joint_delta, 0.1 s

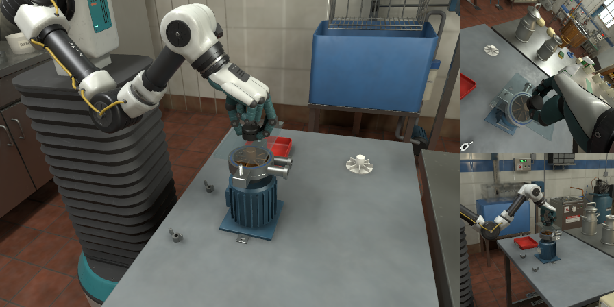R joints 43 14 95 14 -99 1, 593 -311 230, 0 0 -100, 100 0 0, 28, tips 14 26 124, 23 70 125, 6 69 125, -10 41 58, -21 40 53. Torso joints 340. Base. Camera 745 -889 552, -27 80 -53, 96 29 -6

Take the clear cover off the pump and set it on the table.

R504500500500495500485t503526491i499488497m500489496r499501498l500500500 B500500500
